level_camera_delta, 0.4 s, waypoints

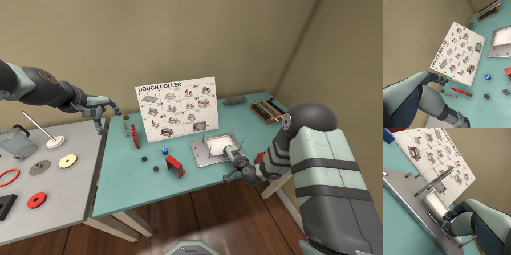R 170 596 396, -8 88 47, -22 -47 85, 0, tips 12 40 102, 16 48 106, 6 48 106, -9 36 47. L -265 311 333, 0 100 0, -19 0 -98, 81, tips 13 9 104, 20 -85 105, 5 -88 105, -8 -34 56. Base. Camera 1479, 0 71 70, 100 0 0

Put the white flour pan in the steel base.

R501492497t500497500i504501500m500502500r500500500 L486561556500539500471t500483501i500518500m500518500r500500499 B500500500
